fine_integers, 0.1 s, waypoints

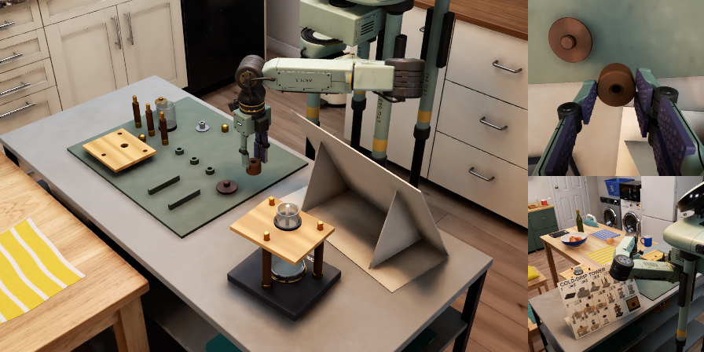R 553 56 906, 0 0 -100, -100 5 0, 39. Base. Camera 1470 1071 1828, -56 -59 -58, -72 69 -1
55339,5585,90621,21613,-22786,15,3879,0,0,0

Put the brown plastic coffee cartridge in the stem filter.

59001,6192,95821,22299,-22115,16,2944,-5,-10,-1
